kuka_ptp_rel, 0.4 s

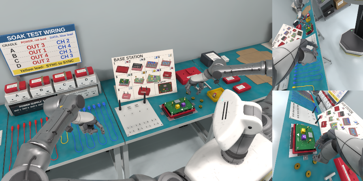R joints 76 96 -88 118 102 -34 -11, 572 -403 97, 1 -1 -100, 73 69 0, 30, tips 15 27 134, 26 74 135, 7 74 135, -11 43 71. L joints 114 91 -104 117 134 -63 -49, 512 321 231, 0 14 -99, -6 99 14, 0, tips 27 -85 102, 31 -119 131, 6 -44 70, -11 -41 63. Torso joints 626. Base. Camera -113 455 998, 65 -40 -65, -54 -84 -1

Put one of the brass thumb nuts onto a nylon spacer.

R: PTP_REL {A1 -5.89, A2 -0.61, A3 4.44, A4 -10.65, A5 20.19, A6 -8.38, A7 -32.61}
R: GRIP(30.4)
